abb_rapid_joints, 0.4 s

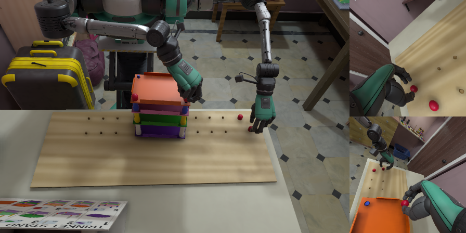R joints 114 -5 -88 70 -88 62 -163, 479 237 251, 1 -3 -100, 49 87 -2, 13, tips 14 32 124, 24 59 125, 6 61 124, -10 43 56, -22 42 51. L joints 57 102 -70 102 92 -31 3, 445 520 47, -1 0 -100, -100 0 1, 28, tips 15 -25 124, 24 -68 125, 7 -68 126, -10 -40 66, -21 -40 59. Torso joints 220. Camera 1029 158 862, -60 5 -80, 2 100 5
T_ROB_R: MoveAbsJ [113.5,-5.2,-88.1,69.8,-87.5,61.6,-163.0], vmax, fine, tool0;
T_ROB_R: g_MoveTo 12.6;
T_ROB_R: Set_thumb [14.2,32.4,124.2];
T_ROB_R: Set_index [24.0,59.1,125.1];
T_ROB_R: Set_middle [5.6,61.0,124.5];
T_ROB_R: Set_ring [-10.5,43.0,55.7];
T_ROB_R: Set_little [-21.9,41.8,50.9];
T_ROB_L: MoveAbsJ [56.6,101.6,-69.6,102.2,91.9,-31.2,2.7], vmax, fine, tool0;
T_ROB_L: g_MoveTo 27.8;
T_ROB_L: Set_thumb [14.8,-25.2,124.3];
T_ROB_L: Set_index [23.7,-68.1,125.3];
T_ROB_L: Set_middle [6.5,-68.0,125.6];
T_ROB_L: Set_ring [-9.8,-40.3,65.8];
T_ROB_L: Set_little [-21.2,-39.5,59.1];
Set_torso [220.4];

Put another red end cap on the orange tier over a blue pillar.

T_ROB_R: MoveAbsJ [112.8,-5.1,-88.8,70.4,-88.3,60.7,-162.4], vmax, fine, tool0;
T_ROB_R: g_MoveTo 0.0;
T_ROB_R: Set_thumb [15.9,44.3,120.0];
T_ROB_R: Set_index [22.6,53.1,123.4];
T_ROB_R: Set_middle [5.9,57.5,123.5];
T_ROB_R: Set_ring [-10.7,43.3,55.2];
T_ROB_R: Set_little [-21.2,41.0,51.6];
T_ROB_L: g_MoveTo 28.0;
T_ROB_L: Set_thumb [14.7,-25.2,124.7];
T_ROB_L: Set_middle [6.5,-68.0,125.5];
T_ROB_L: Set_ring [-9.8,-40.3,65.6];
T_ROB_L: Set_little [-20.9,-39.5,59.1];
